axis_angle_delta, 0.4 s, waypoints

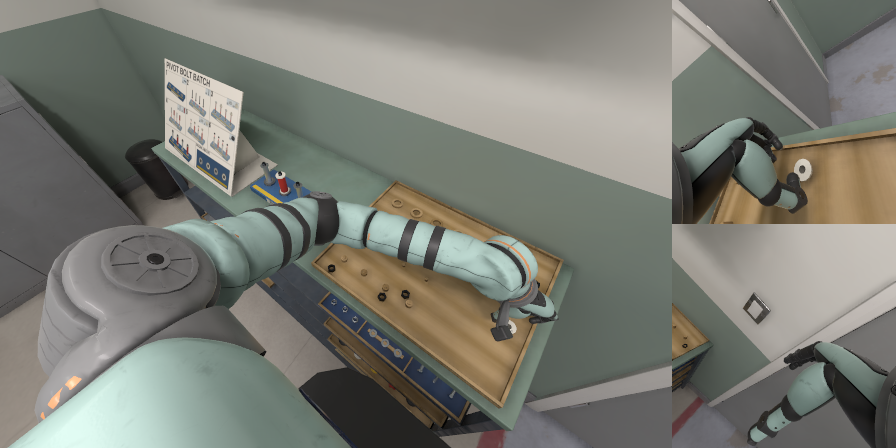R 405 -353 507, 0 0 -100, 100 0 0, 81, tips 13 -10 103, 18 89 104, 3 90 105. L 435 -68 52, 0 0 -100, -61 79 0, 23, tips 14 -15 90, 14 -64 91, 5 -37 62. Base. Head 40 47. Camera 99 50 582, 45 44 -77, 64 -76 -6

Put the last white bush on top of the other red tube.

left position: 0.3 0.1 -4.0; thumb: 0.0 0.0 0.0; index: 0.0 0.0 0.0; middle: 0.0 0.0 0.0
base: 0.0 0.0 0.0
